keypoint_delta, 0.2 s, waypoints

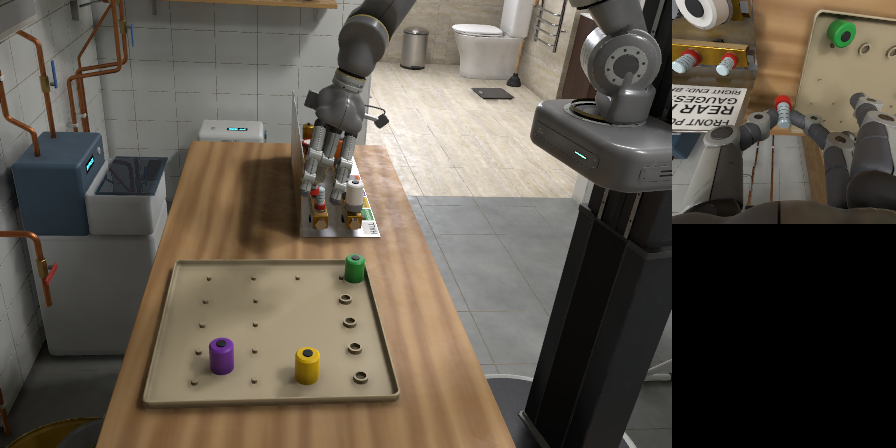R -11 493 1132, -29 95 -9, 15 -5 -99, 11, tips 0 -18 175, 30 95 176, 0 16 178, -30 97 176. Base. Camera 677, 3 47 88, 100 -6 0

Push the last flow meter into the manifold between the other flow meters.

R520493547503500489501501509t500523489i500501499m500464480r500501500 B500500500
